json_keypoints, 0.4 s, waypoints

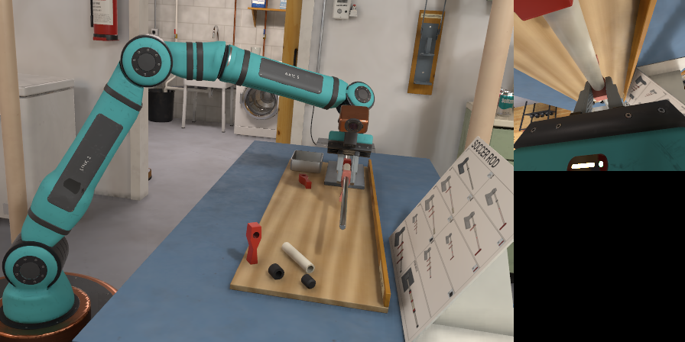R 821 219 900, 3 -57 -82, 100 6 0, 23. Camera 880 -1003 1264, -22 93 -29, 97 25 6
{"arm": {"points": [817.3, 287.9, 997.9, 800.1, 217.9, 899.7, 842.6, 220.5, 899.6]}}

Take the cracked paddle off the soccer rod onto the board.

{"arm": {"points": [818.9, 254.7, 998.6, 812.8, 185.3, 900.3, 833.1, 186.6, 900.3]}}
